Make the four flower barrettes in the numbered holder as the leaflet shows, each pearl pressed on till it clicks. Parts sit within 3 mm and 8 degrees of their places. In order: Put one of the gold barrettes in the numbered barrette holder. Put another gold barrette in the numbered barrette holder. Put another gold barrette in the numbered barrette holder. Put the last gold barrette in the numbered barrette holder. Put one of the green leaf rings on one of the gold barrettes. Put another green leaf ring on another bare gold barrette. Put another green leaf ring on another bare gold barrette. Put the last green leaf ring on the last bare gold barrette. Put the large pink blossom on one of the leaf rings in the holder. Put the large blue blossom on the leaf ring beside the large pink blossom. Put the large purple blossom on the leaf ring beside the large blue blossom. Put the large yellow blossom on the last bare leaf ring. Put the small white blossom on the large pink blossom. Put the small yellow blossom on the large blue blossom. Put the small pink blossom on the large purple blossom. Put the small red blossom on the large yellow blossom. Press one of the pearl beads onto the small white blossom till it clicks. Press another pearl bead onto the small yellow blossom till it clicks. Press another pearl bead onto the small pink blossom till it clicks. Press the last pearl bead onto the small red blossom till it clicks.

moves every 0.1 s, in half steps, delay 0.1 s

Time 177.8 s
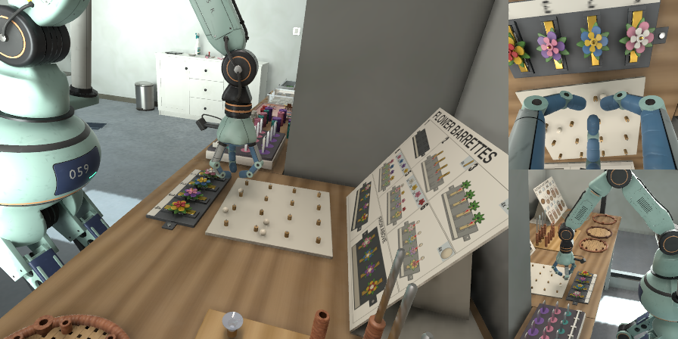C524 R494581421499600499578501563022t500481632i516509631m484509631e443448425

R509514508i503501502m497502502
R502508501i502501501
hold
hold
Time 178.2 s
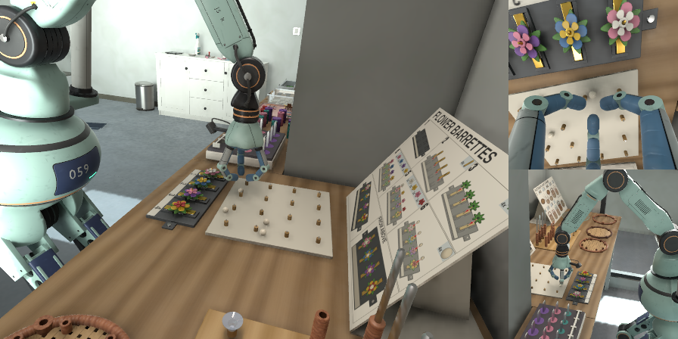C524 R497584424500600500581500559024t500480633i517510632m483510633e446451426

hold
hold
hold
R500512500
R502522499
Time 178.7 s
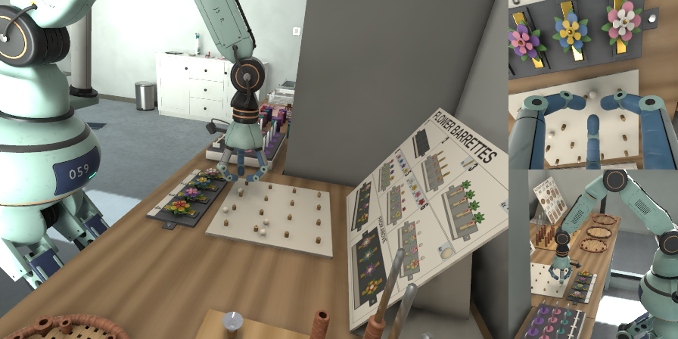C524 R497585424500600500581500559024t500480633i517510632m482510633e446451426

R502532499
R500536500
R500532500
R498524501
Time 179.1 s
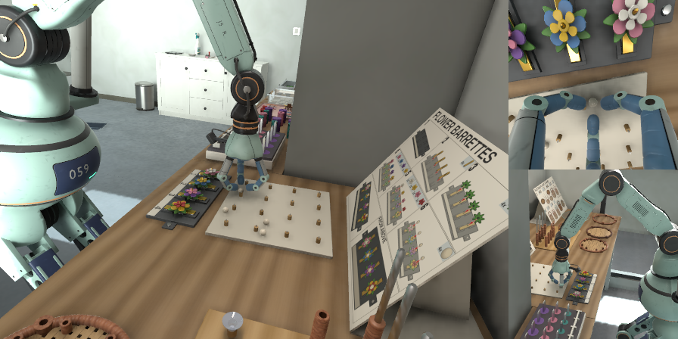C524 R497592424500600500581500559025t500480633i517510632m482510633e450455426

R500514500
hold
R500500500
Rt500506500i496498500m505497500
hold
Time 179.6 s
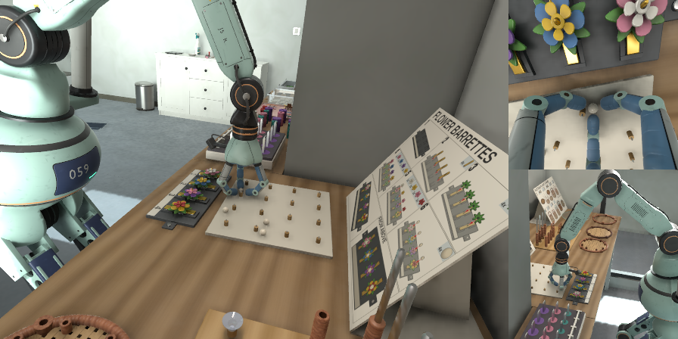C524 R497594424500600500581500559025t500480633i517510632m482510633e451457426

Ri496498500
Rt500504500i496498500m505497500
Rt500504500i496498500m505497500
Rt500504500i496497500m505497500
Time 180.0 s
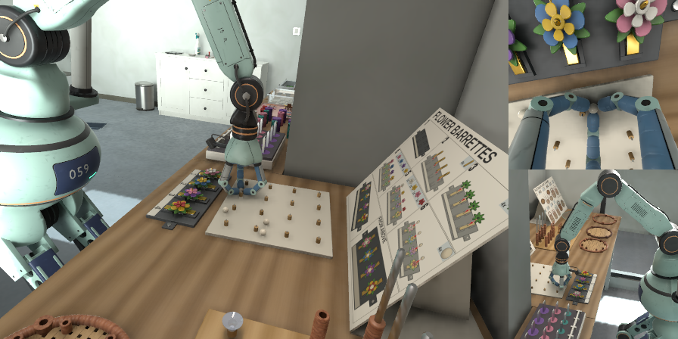C524 R497594424500600500581500559013t500486633i513508632m487507633e451457426

Rt500502498i497498498m504498497
Rt500508494i489493491m511493490
Rt500513489i482490483m518489482
Rt500515488i480489482m520489481
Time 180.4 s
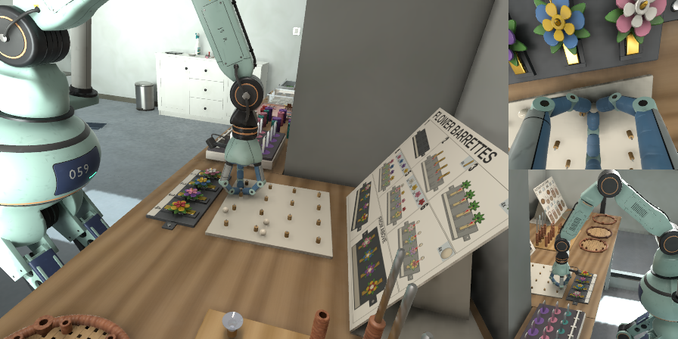C524 R497594424500600500581500559008t500488632i511506632m490506633e451457426

Rt500514489m519489483
Ri482489484
hold
hold
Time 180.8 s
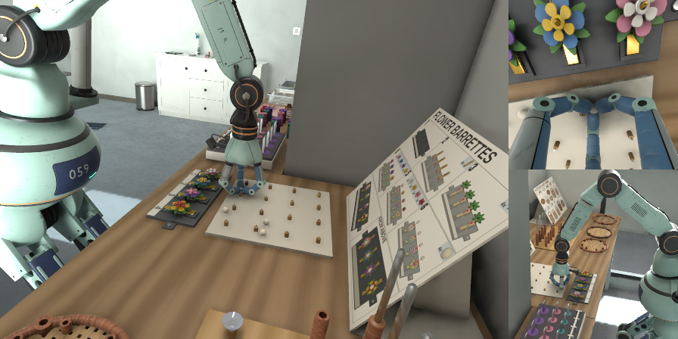C524 R497594424500600500581500559007t500489632i511506631m490505632e451457426

R500488500
R500474500
R498458501
R495444504
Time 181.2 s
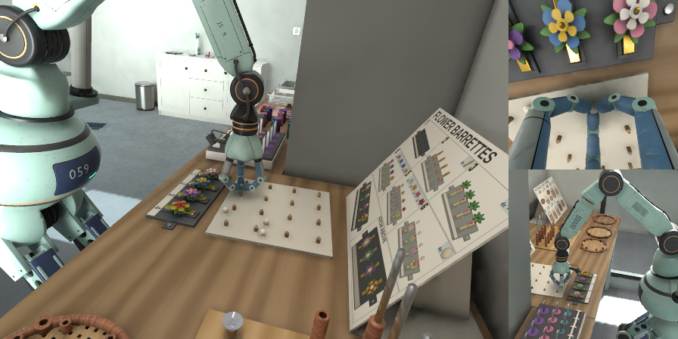C524 R497590424500600500581500559007t500489632i511506631m490505632e450455426

R480446518500496500500
R462460534500490500500
R439480555500484500500
R426496567500482500500
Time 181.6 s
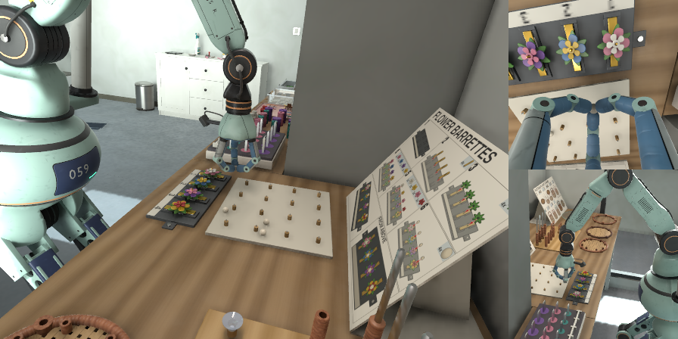C524 R491580429501600500578500563007t500489632i511506631m490505632e443446428

R429508564501482502500
R442516552501484502500
R464520533
R480520518
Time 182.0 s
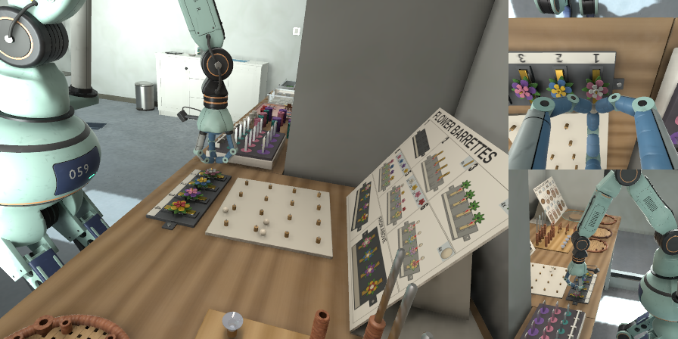C524 R477582441500600500569500572007t500489632i511506631m490505632e438442434

R492516507
R498510501
hold
hold
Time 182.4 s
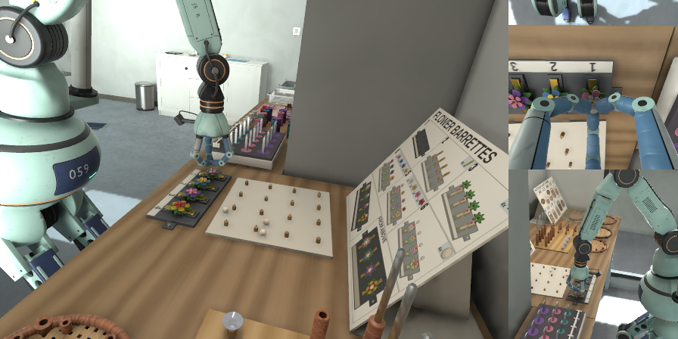C524 R476585443500600500569500572007t500489632i511506631m490505632e439443436

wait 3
R499504498
R501508498
R503510497
R506508498
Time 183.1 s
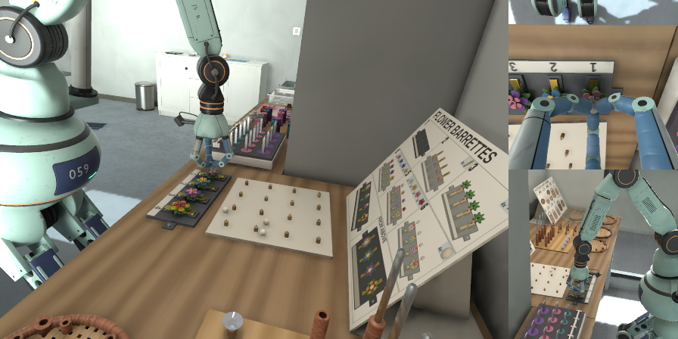C524 R476586442500600500569500572007t500489632i511506631m490505632e440444436

R502506499
R500504500
hold
R500502500
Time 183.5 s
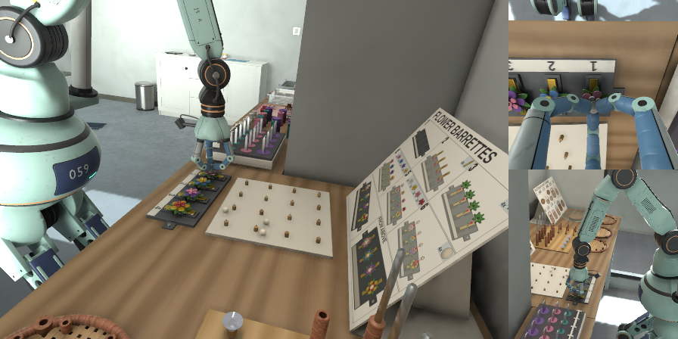C524 R476587442500600500569500572007t500489632i511506631m490505632e441445436

hold
hold
hold
R500502500
R500506500
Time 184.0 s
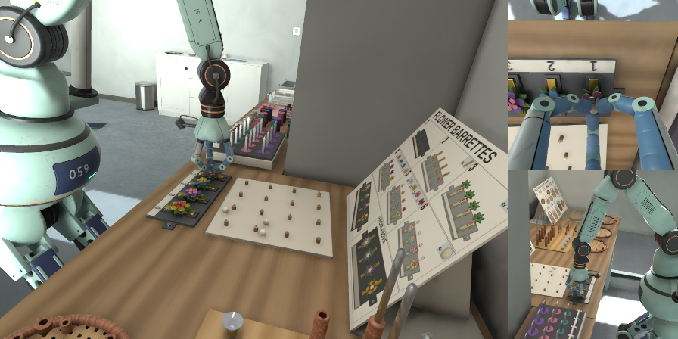C524 R476588442500600500569500572007t500489632i511506631m490505632e442445436

R500508500
R500510500
R500512500
R500514500
R500514500
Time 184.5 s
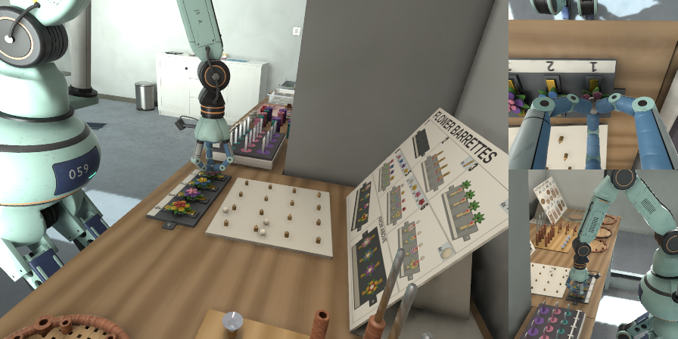C524 R476588442500600500569500572007t500489631i511506631m490505631e442446436

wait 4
R500508500
R500502500
R500498500
R500494500
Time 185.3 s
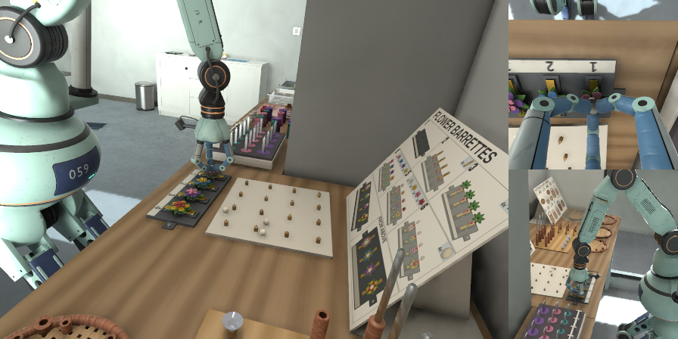C524 R476588442500600500569500572007t500489631i511506631m490505631e442446436

hold
hold
hold
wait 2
R500502500
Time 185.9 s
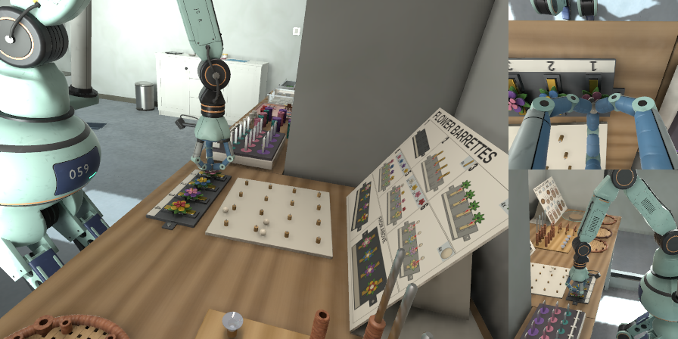C524 R476587442500600500569500572007t500489631i511506631m490505632e441445436

R500506500
hold
Rt500511492i485492488m515492487
Rt500504498i494497497m506497497
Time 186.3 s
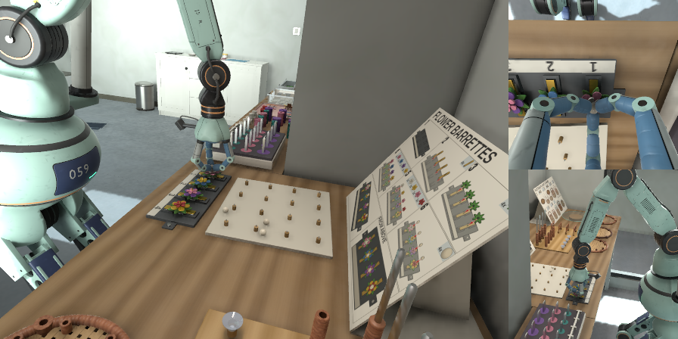C524 R476588442500600500569500572007t500489631i511506631m490505632e442445436

Rt500499500i501500500m499500500
Rt500497500i503501500m497501500
Rt500495500i504502500m496502500
hold
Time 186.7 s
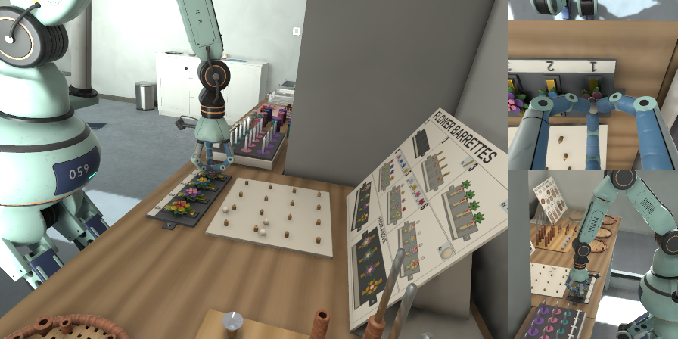C524 R476588442500600500569500572012t500486632i513507631m488506632e442445436

hold
Rt500498500m498502500
hold
Rt500499501i501501501
Rt500499501
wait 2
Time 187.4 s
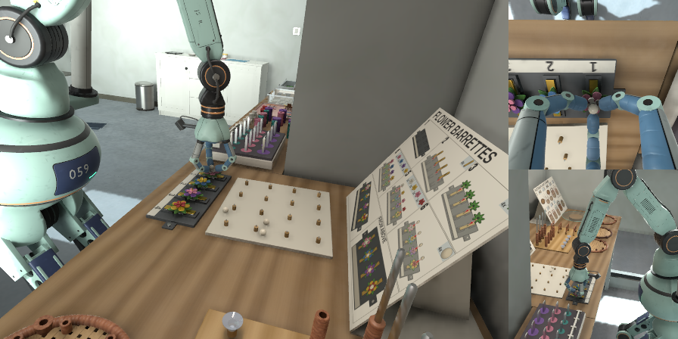C524 R476588442500600500569500572020t500482633i516509632m485509632e442446436

R500490500m499500500
R499476498
R502458491
R506446477t500498500i502501500m499501500
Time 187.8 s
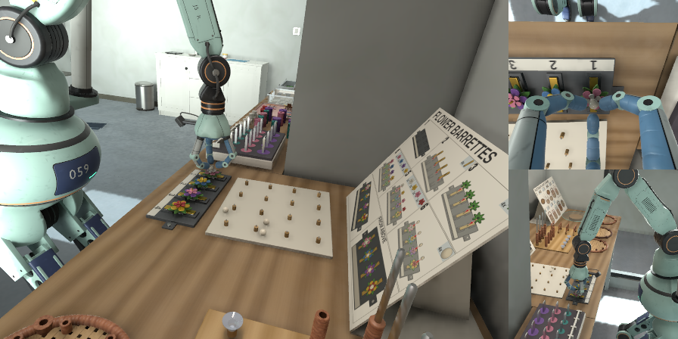C524 R476585442500600500569500572021t500482633i516509632m484509632e440444435

R515458446
R527480413t500499500i501501500
R534494394
R533500391
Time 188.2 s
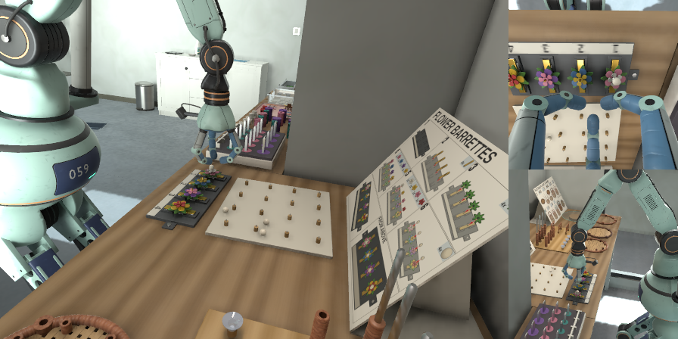C524 R481577428500600501569500572024t500480633i517510633m483510632e435440430

R531502393
R531504397
R526516416
R519528436
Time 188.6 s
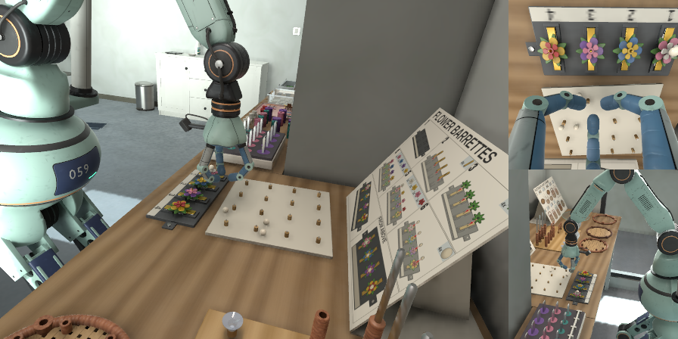C524 R487578406500600501569499572023t500480633i517510633m483510632e438444419

R512530463
R506524484
R501514496
R499506498
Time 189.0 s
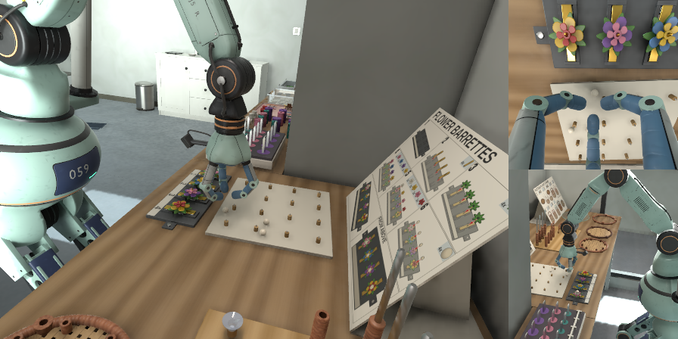C524 R490584399500600501569500572023t500480633i517510633m483510632e442449414

R500504500
hold
hold
hold
hold
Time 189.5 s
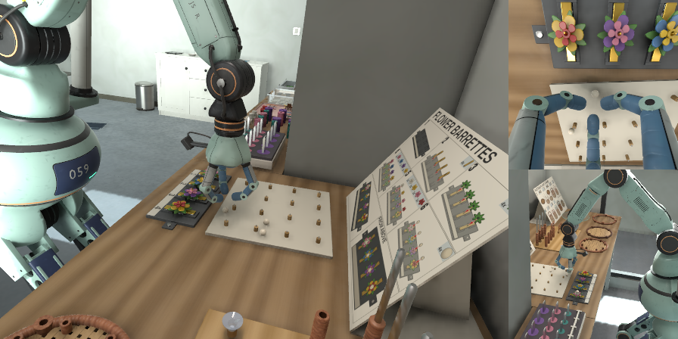C524 R490584399500600500569500572023t500480633i517510633m483510632e443450414

R499510504
R500522506
R499530504
R499534502
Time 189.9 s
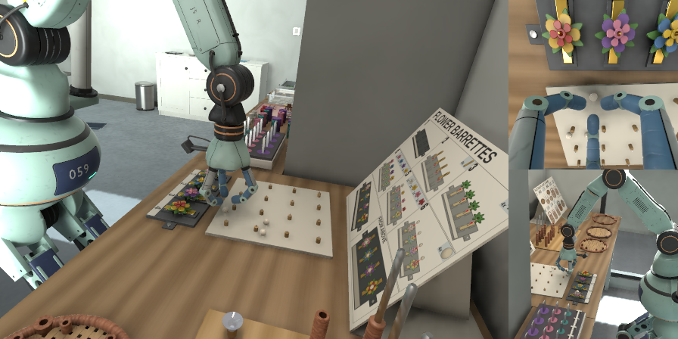C524 R490588399500600500569500572023t500480633i517510633m483510632e444451414

R501532502
R500526500
R500514500
R500504500
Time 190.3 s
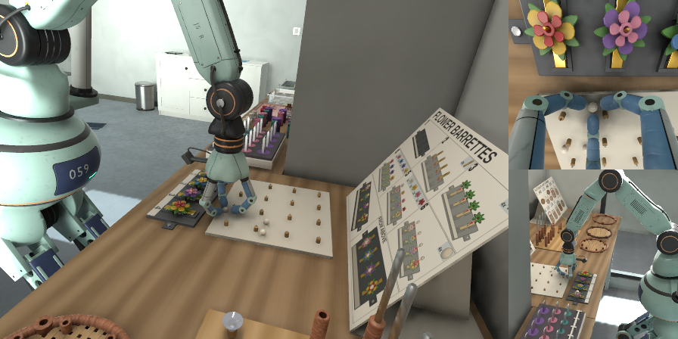C524 R489594400500600500569500572023t500480633i517510633m483510632e447455413

hold
Rt500505500i496497500m504498500
hold
Rt500505500i496497500
Rt500504500i496498500m504498500
